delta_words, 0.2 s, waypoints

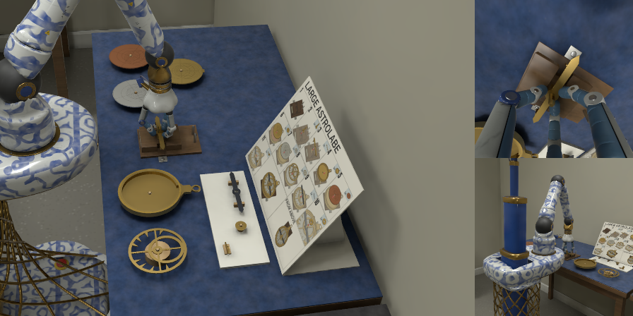R -138 1221 1453, 0 100 0, 98 0 21, 19, tips 0 -20 147, 14 9 146, -13 9 146. Base. Camera 1266, 4 67 74, 100 -6 0

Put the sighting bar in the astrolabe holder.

R right 0 tipaway 0 close 2t500501500i499500500m501500500
